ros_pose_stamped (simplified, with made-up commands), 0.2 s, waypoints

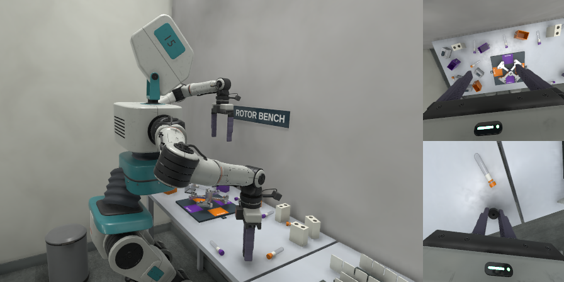R 217 -466 722, 0 0 -100, -50 -86 0, 28. L 439 40 1009, 0 0 -100, 0 -100 0, 128. Base. Camera -306 -1068 1232, 52 84 -18, 85 -52 3
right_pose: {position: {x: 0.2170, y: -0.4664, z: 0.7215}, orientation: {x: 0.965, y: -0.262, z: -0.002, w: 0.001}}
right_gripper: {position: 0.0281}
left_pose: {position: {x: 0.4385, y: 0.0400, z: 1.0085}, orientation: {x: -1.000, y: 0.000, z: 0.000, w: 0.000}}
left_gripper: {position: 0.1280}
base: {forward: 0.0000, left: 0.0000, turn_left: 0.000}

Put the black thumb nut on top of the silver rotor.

right_pose: {position: {x: 0.2413, y: -0.4417, z: 0.7355}, orientation: {x: 0.980, y: -0.198, z: -0.002, w: 0.001}}
right_gripper: {position: 0.0213}
left_pose: {position: {x: 0.4386, y: 0.0401, z: 1.0085}, orientation: {x: -1.000, y: 0.000, z: 0.000, w: 0.000}}
base: {forward: -0.0001, left: 0.0000, turn_left: 0.000}
